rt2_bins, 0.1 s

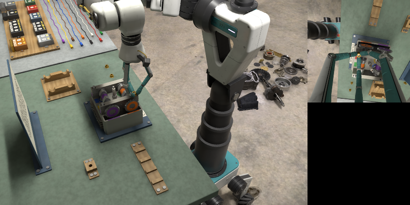R 380 -90 132, 0 0 -100, 87 -49 0, 9, tips 0 -11 199, 10 5 200, -9 6 199. Camera 760 571 777, -42 -60 -68, -82 57 0

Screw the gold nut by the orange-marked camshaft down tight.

0 129 128 128 128 128 83 232 128 129 127 125 127 127 130 127 127
